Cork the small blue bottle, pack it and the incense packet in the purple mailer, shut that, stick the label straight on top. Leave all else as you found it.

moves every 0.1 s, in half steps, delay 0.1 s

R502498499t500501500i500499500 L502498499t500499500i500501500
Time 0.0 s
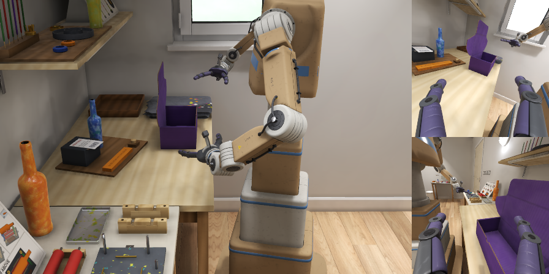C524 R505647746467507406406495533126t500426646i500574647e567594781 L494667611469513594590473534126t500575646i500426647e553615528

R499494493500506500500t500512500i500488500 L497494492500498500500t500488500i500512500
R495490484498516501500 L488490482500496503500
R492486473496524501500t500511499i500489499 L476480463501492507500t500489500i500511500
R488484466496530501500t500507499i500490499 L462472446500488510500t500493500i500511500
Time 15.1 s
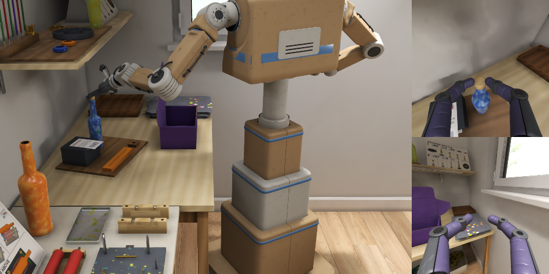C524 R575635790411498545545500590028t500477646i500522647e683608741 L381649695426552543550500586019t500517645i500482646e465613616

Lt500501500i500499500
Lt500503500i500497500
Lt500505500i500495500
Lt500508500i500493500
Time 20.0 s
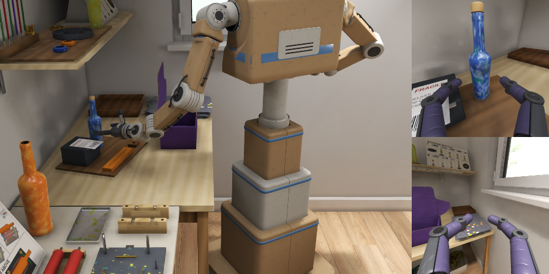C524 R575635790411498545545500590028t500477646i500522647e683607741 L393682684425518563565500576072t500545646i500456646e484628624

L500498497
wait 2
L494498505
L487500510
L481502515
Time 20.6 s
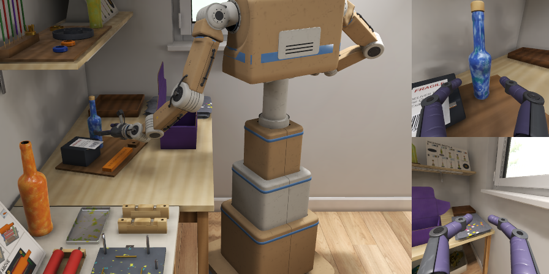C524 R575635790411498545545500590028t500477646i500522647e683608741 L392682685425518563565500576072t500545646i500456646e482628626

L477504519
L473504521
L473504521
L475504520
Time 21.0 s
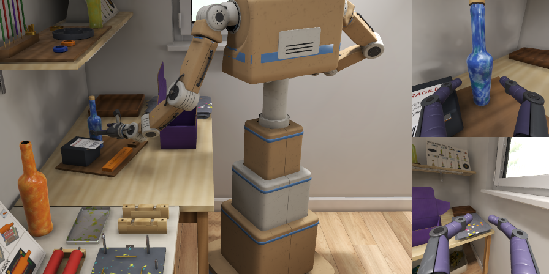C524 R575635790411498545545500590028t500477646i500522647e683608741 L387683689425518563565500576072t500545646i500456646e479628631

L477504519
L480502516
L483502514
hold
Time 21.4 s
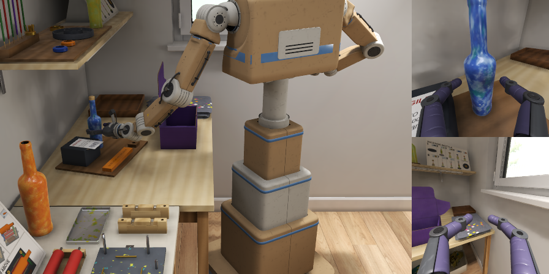C524 R575635790411498545545500590028t500477646i500522647e683607741 L382685693425518563565500576072t500545646i500456646e472628640

hold
hold
Lt500495500i500505500
hold
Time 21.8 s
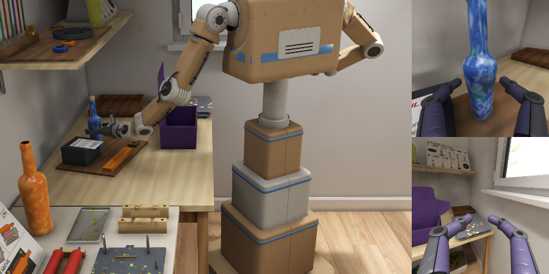C524 R575635790411498545545500590028t500477646i500522647e683607741 L381685694425519563565500576072t500545646i500456646e472627640

L500496500t500495500i500505500
Lt500495500i500505500
Lt500495500i500505500
Lt500495500i500505500
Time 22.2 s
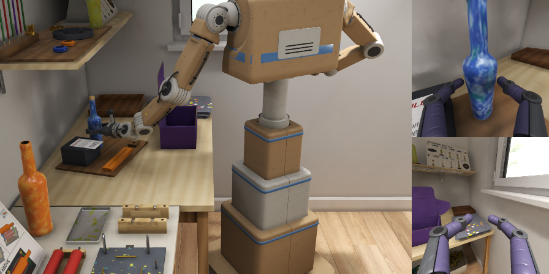C524 R575635790411498545545500590028t500477646i500522647e683607741 L381685694425519563565500576062t500539646i500461646e472627640

Lt500495500i500505500
Lt500501500i500505500
Lt500494499i500510499
Lt500479494i500530491
Lt500466488i500545480
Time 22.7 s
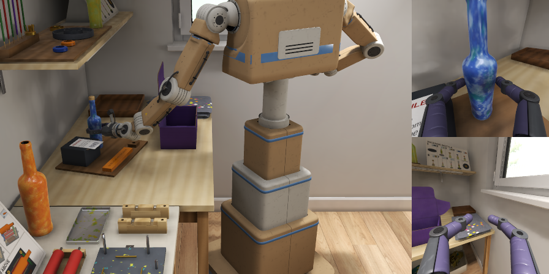C524 R575635790411498545545500590028t500477646i500522647e683607741 L381685694425519563565500576054t500536646i500466647e472627640

Lt500463486i500549476
Lt500463486i500550475
hold
hold
R502492499e499500493 L502492499e500496503
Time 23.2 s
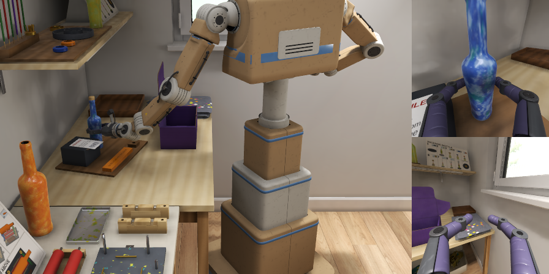C524 R575635790411498545545500590028t500477646i500522647e683607741 L381685694425519563565500576049t500533645i500467646e472627640

R502480499e500494477 L502478499e504484505
R502464499e498484466 L500462497e506470508
R503454498e497478461 L502452499e506462508
R503458498e493478462 L503454500e503460510
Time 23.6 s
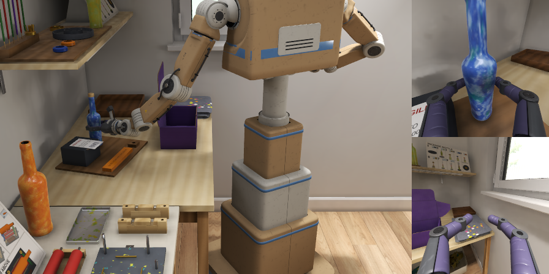C524 R575630790411497545545500590028t500477646i500522647e683606737 L381680694425519563564500577049t500533645i500467646e473624641

R502470499e489490463 L502466499e499468511
Re489504467 Le496484511
L502494499
hold
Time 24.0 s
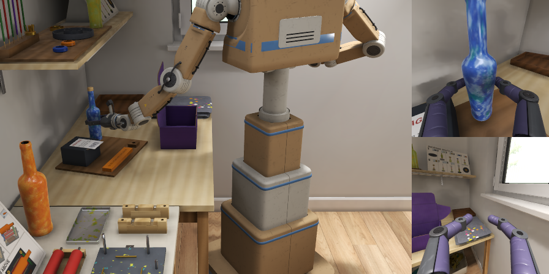C524 R575626790411498545545500589028t500477646i500522647e681604729 L381675694425519563564500576049t500533645i500467646e473618643

hold
hold
L509482495496500498500
L517468489489500499500
L535458477478502495500
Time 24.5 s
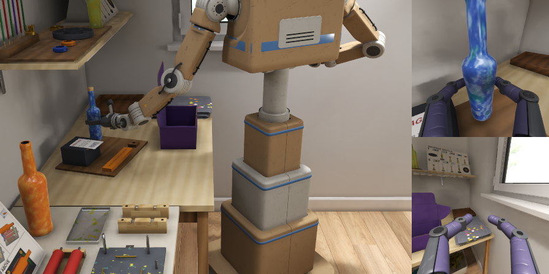C524 R574625790410498545545500590028t500477646i500522647e681604729 L382673694425521563565501576049t500533645i500467646e478620639

L551452467468504492500
L558450464464504493500
L559450465464504493500
L561458464465504492500
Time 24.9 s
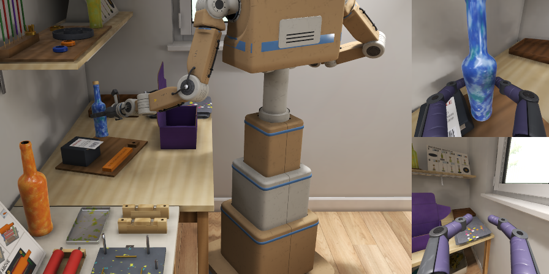C524 R575625790411497545545500590028t500477646i500522647e681604729 L392665686428540557567515573049t500533645i500467646e493620624

R502498499 L561468461465504492500
L563480457464504490500
L563490455466504489500
L565502453466504486500
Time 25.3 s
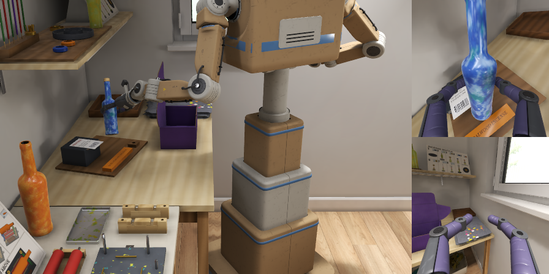C524 R575625790411497545545500590028t500477646i500522647e681604729 L405661677433559546570529566049t500533645i500467646e501616613

L568512451466504486500
L570522447465504485500
L572530445466504483500
L572536443466504483500
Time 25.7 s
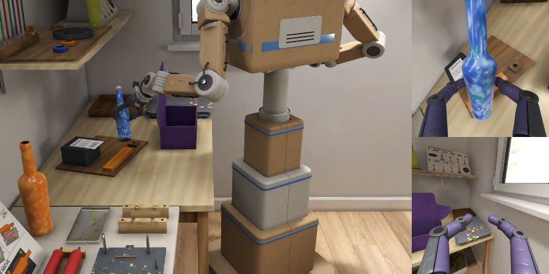C524 R575625790411497545545500590028t500477646i500522647e681604729 L418664667440573532574536557049t500533645i500467646e505612607

L575540440466504483500e528480478
L575542440466502483500e528482480
L575544440465502482500e527484486
L575542443465504482500e524484488
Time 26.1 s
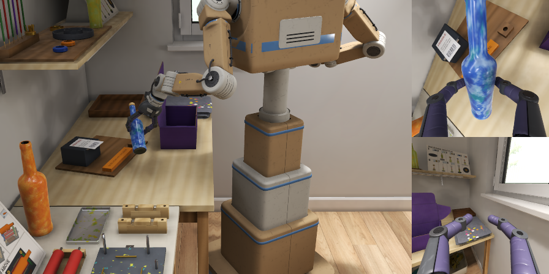C524 R575625790411497545545500590028t500477646i500522647e681604729 L434673654450585513580540546049t500533645i500467646e511608602

L577540446465504482500e516482485
L579534458468506482500e498482481
L581526474471508480500e477482480
L579504509477514477500e471494492
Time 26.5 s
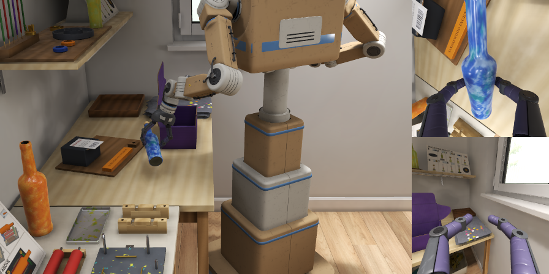C524 R575625790411497545545500590028t500477646i500522647e681604729 L450682642461592493586539533049t500533645i500467646e514604599

L571482544486518476500
L554464574495518478500e522538541
L540452591505518483500e543552563
L525446598510518487500e541556574
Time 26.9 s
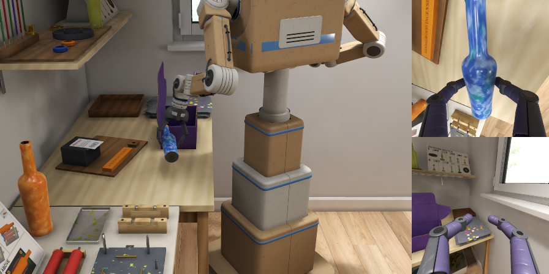C524 R575625790411497545545500590028t500477646i500522647e681604729 L466679651476596487595526517049t500533645i500467646e515609604

L520448599513514487500e523552577
L517452602513512490500e493546572
L514456604513508494500
L510464605513504500500
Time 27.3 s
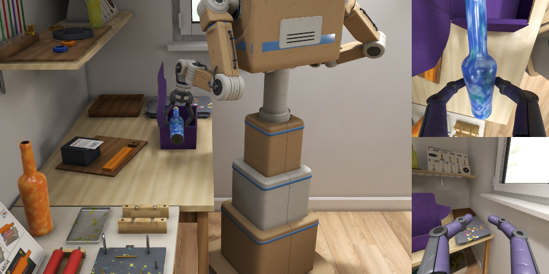C524 R575625790411497545545500590028t500477646i500522647e681604729 L471669673483599497598517509049t500533645i500467646e515619619

L508474606511500504500
L505484609512494508500
L500492610512488516500
L498502609513482520500
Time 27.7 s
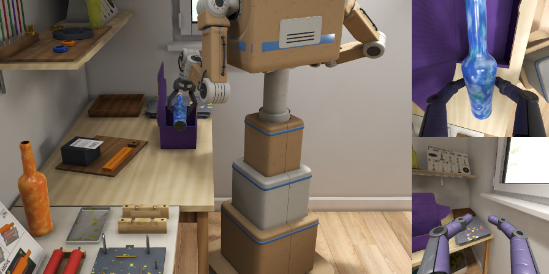C524 R575625790411498545545500589028t500477646i500522647e681604729 L472665693480598504597520511049t500533645i500467646e505623629

L496510608513476523500
L495514606512474524500
L493514600512476524500
L494510579509482518500
